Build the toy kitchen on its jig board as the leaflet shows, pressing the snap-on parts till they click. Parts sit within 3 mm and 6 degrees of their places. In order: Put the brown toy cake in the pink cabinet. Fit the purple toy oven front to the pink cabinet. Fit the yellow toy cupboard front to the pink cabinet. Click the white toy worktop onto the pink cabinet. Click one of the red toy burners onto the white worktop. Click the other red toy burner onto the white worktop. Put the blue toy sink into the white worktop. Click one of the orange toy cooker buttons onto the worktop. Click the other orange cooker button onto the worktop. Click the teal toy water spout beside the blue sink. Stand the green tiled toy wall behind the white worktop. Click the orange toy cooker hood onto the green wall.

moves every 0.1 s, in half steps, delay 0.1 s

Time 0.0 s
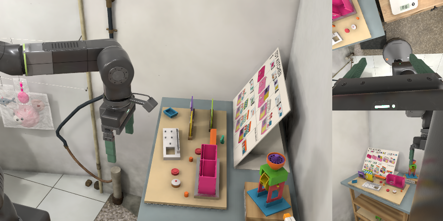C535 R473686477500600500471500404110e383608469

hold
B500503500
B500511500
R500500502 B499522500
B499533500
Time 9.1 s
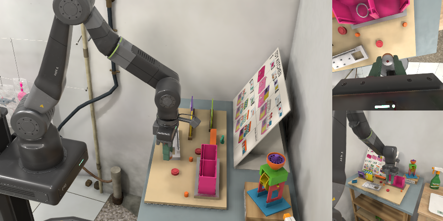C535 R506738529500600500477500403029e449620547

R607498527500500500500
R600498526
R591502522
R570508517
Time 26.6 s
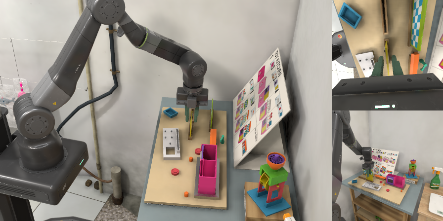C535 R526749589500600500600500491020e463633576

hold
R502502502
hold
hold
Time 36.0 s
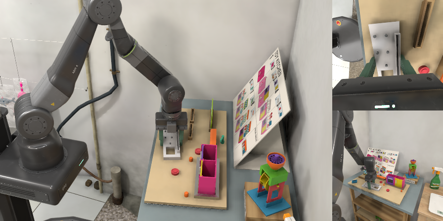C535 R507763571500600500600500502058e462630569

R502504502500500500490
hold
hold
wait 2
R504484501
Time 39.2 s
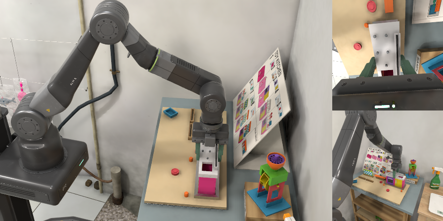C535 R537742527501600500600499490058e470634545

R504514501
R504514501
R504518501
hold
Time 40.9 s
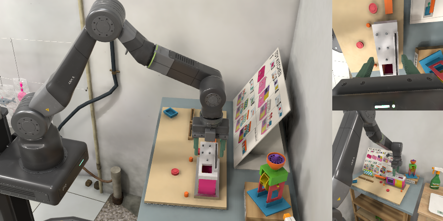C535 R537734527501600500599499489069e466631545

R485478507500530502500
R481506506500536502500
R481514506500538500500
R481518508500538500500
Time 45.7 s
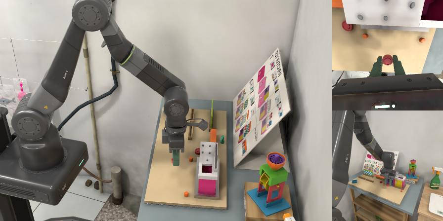C535 R511748534501600500503500400026e458625549

R549424499
R569436498
R582442500
R584450499
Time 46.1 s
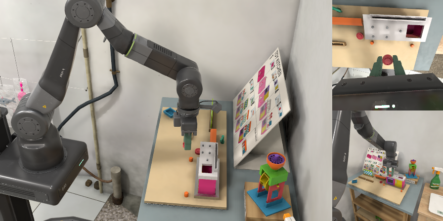C535 R522731534500600500503500400026e454623548

R584470497
R577496497
R549534499
R521560501
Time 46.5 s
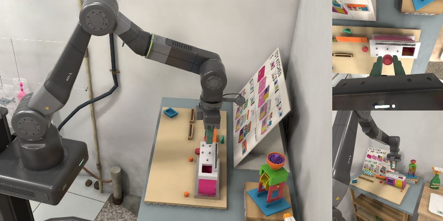C535 R538727533500600500503500400026e463628548

R507556503
R505540503
R504522501
hold
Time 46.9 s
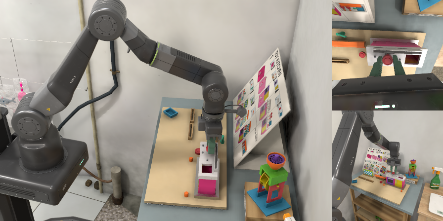C535 R538737533500600500503500400026e468632548

hold
hold
R504504501
R504510501
R504514501
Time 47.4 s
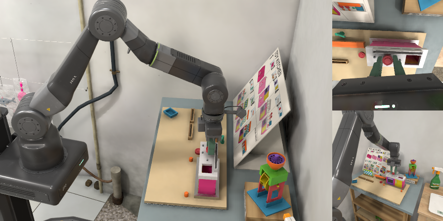C535 R538737533501600500503500400026e468633548

R504512501
R505512503
R505512503
R504512501
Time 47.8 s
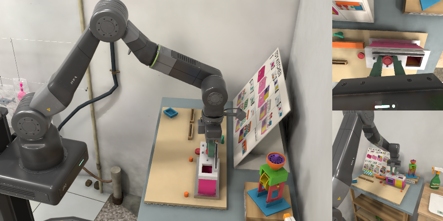C535 R538740533500600500503500400026e469633548

R504512501
R504514501
R504514501
hold
hold
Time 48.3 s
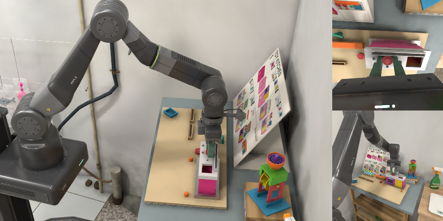C535 R538740533501600500503500400026e470634548

R504508501
R504504501498500502510
R504502501498500502505
R504502501500500500500
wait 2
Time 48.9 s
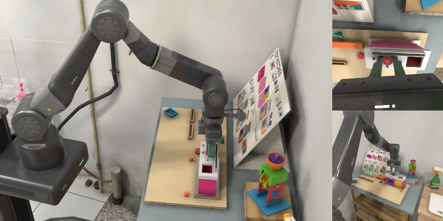C535 R538740533500600500503500400026e470634548

hold
hold
hold
R504480501
R505458503500502500508
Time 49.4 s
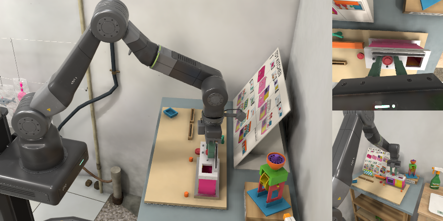C535 R538740533500600500503500400031e470634548

R502442508500510500500
R502444516500518502500
R499468523500528502500
R498498527500534500500
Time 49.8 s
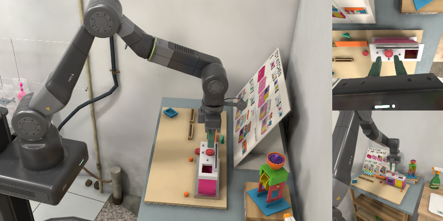C535 R538729535500600500496500400031e465630549

R498512529500536500500
R498514529500538500500
R498514529500538500500
R499514531500536500500
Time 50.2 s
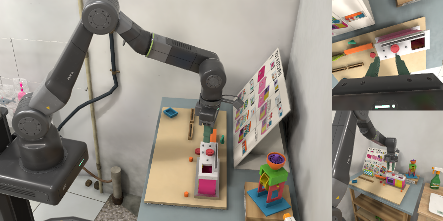C535 R536729540500600500469500405039e463629551

R497514530500536502500
R497514530500536502500
R498514529500536500500
R498514529500538500500
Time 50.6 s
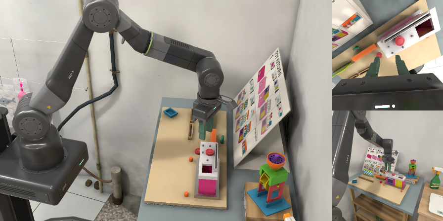C535 R535732547500600500444500417039e463629554

R498514529500538500500
R498514529500536500500
R498514529500536500500
R497512530500536500500
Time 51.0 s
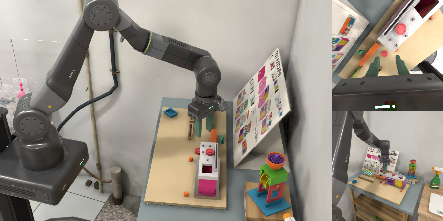C535 R534734553500600500423500436039e463629557

R497514530500536502500
R498518527500536502500
R500542525500532500500
R499566523500526500500
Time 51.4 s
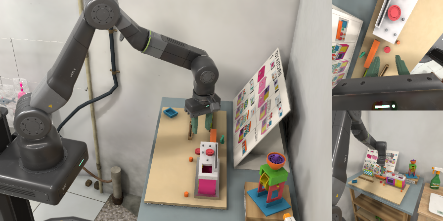C535 R532737559499600500409500460039e463629560

R501580514500516500500
R503584505
R504568501
R502546502
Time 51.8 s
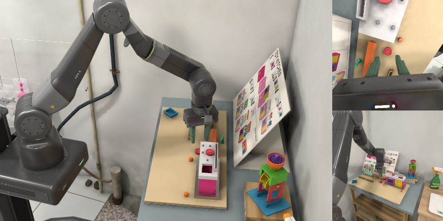C535 R532753562500600500404500472039e470635563

R504524501
R504510501
hold
hold
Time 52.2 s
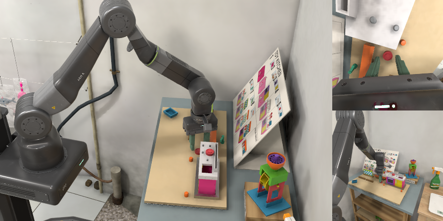C535 R531759562500600500404500472039e473638563

R504512501
R504522499
R504524499
R504520501
hold
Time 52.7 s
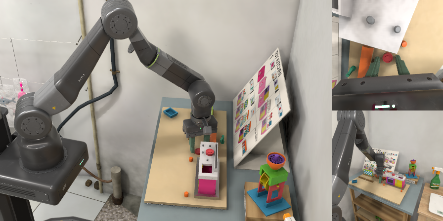C535 R531762561500600500404500471039e474639564

R502506502
R502504502500500500461
R504504501
hold
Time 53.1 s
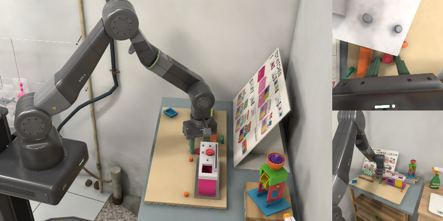C535 R531763562500600500404500471039e475640564

hold
hold
hold
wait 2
R504482501
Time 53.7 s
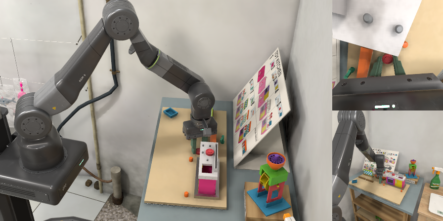C535 R531763562500600500404500471026e475640564

R504460501
R504438499
R505424497500496500500
R511422483500486502500
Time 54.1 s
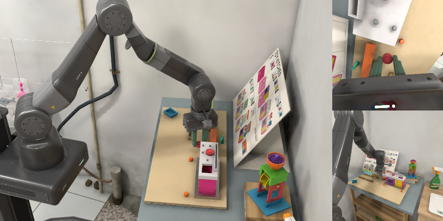C535 R532753561500600500404500471026e471636563

R516428470500476502500
R520440461500470500500
R519446459498466500500
R519450459498466500500
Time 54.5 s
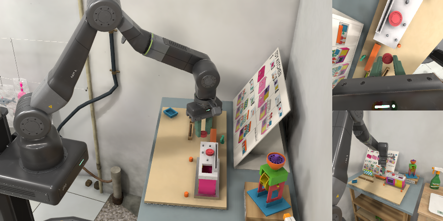C535 R534737554500600501411501454026e465630559

R521452458500466500500
R521458458500466502500
R520472461498468502500
R515516474498478500500
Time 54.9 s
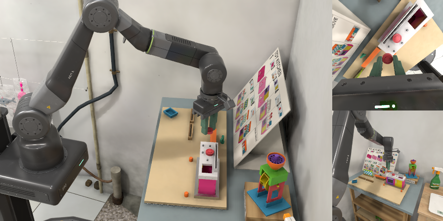C535 R538727545500600501426500432026e463629554

R508554490
R506560499500498500500
R504542501
R504522501
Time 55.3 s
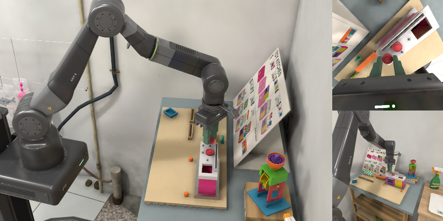C535 R538736542499600500431500427026e467632553

hold
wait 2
R505504503
R505510503
R505514503
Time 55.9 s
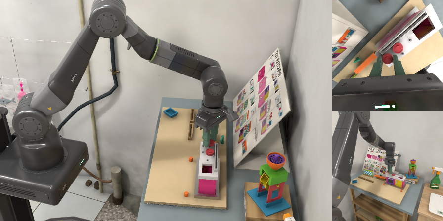C535 R538737543500600500431500427026e468632553

R504512501
R504510501
R504512501
R504512501
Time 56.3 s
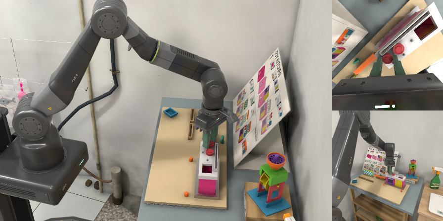C535 R538739543500600500431500427026e469633553

R504512501
R504514501
hold
hold
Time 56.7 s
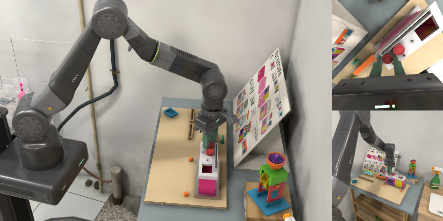C535 R538740543500600500431500427026e469633553

R504508501
R504504501500500500510
R504502501500500500505
hold
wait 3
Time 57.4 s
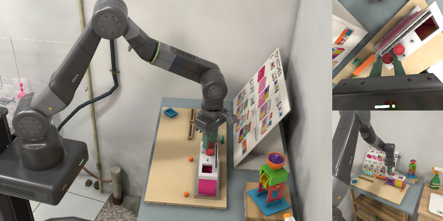C535 R538740543500600500431500427026e469633553

hold
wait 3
R504480501
R503456503500500500487
R497434515
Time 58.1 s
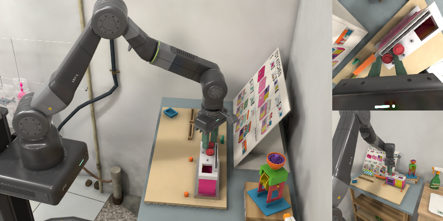C535 R538738543500600500431500427031e468633553

R493428530
R478452558500502500500
R466486584500504502500
R460508595500506502500
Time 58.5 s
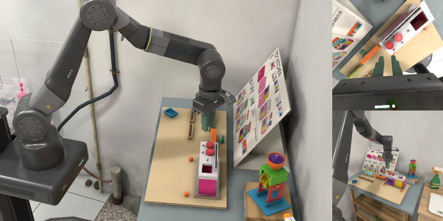C535 R535725549501600500431501428018e460627555

R459518598
R459520598500504500500
R458520596500504500500
R458520596500504500500
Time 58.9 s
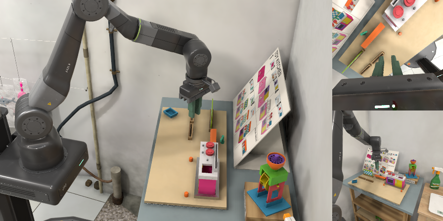C535 R525727570500600500428500430018e453624564

R458522596500504502500
R459522598500504502500
R459522598502504500500
R456522596502504500500
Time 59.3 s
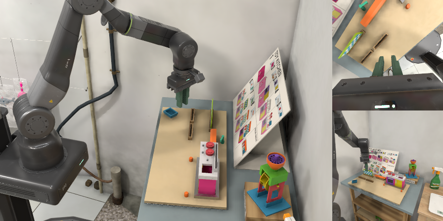C535 R516731591500600499426500433018e449623572

R458526594500504502500
R465548582500504502500
R474570565
R486582538
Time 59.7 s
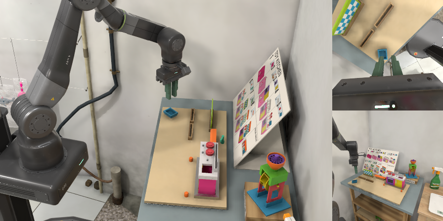C535 R506738611500600500424500435018e446624582

R497584515
R502568502
R502546500
R502524500
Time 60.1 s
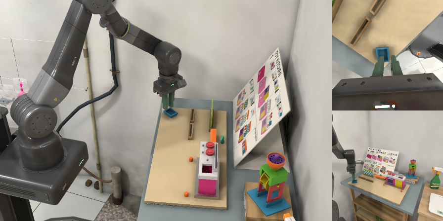C535 R504755616500600500424500435018e452631589

R502510502500502500500
hold
hold
R504502499
